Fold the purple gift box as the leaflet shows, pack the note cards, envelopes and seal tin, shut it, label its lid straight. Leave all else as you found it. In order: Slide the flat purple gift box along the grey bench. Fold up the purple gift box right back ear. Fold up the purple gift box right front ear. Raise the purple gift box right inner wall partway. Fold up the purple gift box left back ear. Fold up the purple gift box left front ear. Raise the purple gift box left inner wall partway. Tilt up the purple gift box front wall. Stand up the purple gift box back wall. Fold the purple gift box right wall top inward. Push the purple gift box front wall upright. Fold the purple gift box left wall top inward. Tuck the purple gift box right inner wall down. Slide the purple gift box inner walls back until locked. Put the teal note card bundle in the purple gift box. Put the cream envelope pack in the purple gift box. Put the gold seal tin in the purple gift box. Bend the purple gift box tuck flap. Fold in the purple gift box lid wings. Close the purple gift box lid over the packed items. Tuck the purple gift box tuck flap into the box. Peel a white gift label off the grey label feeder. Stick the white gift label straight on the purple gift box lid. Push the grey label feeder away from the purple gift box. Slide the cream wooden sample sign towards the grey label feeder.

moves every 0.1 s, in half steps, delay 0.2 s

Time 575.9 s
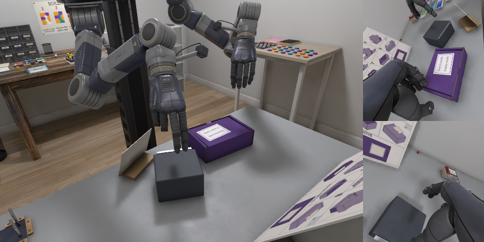C530 R493575367500600500517500402096t515488623i524606624m506607625r490540566l479539560e424565415 L545570438500600498530502595030t515476624i521431625m503430626r488430622l472429609e560562526

hold
hold
hold
hold
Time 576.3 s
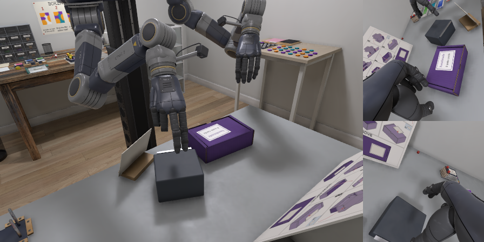C530 R493576367500600500517500402096t515488623i524606624m506607625r490540566l479539560e424565415 L547568440499600498530502595030t515476624i521430625m503430626r488430622l472429609e561561528

R497498503
R497498503
hold
hold
hold
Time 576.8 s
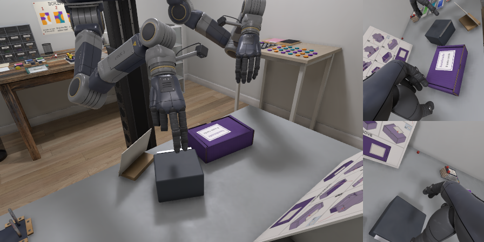C530 R493575368500600500517500402096t515488623i524606624m506607625r490540566l479539560e424565415 L547568440499600498530502595030t515476624i521430625m503430626r488430622l472429609e561561528

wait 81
R511500521500486500500t500509501i500493501m500496500 L494512490500486504500
R525502540499470498500t500516501i500484501m500488500 L492526480499470509500
R530504546499464498500t500515501m500488500 L490532476497464510500
R527504545500464500500t500506500i500494500m500488500 L489532474497466510500
R527504545500464500500t500504500i500497500m500495500 L488532475500466511500e484518493
